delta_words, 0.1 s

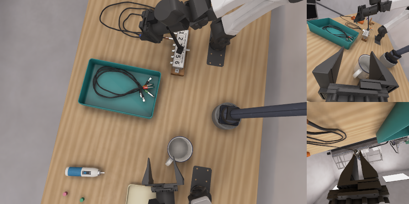R -41 736 367, -82 56 13, -21 -7 -98, 10. L 21 682 -71, -6 17 98, 99 -14 8, 75. Camera 1628, -1 99 17, 100 1 0

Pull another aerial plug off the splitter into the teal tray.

R left 1 up 1 tipaway 0 close 10 L right 0 tipaway 0
